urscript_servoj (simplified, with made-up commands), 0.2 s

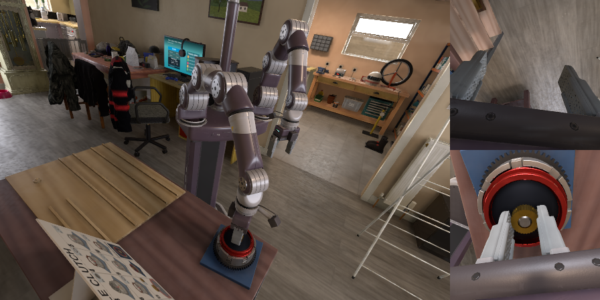R joints 1 48 25 66 0 40 138, 546 -194 103, 0 0 -100, 66 -75 0, 32. L joints -17 3 25 121 0 32 17, 333 109 238, 0 0 -100, 0 100 0, 94. Torso joints 788. Base. Camera 867 -502 665, -73 46 -51, 45 88 15
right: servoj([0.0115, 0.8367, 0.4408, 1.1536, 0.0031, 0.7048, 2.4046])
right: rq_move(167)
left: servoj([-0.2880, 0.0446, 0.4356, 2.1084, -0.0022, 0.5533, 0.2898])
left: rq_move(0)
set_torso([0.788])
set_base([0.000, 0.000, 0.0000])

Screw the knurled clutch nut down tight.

right: servoj([0.0104, 0.8383, 0.4396, 1.1518, 0.0026, 0.7070, 2.4062])
right: rq_move(102)
set_base([0.000, 0.000, 0.0001])
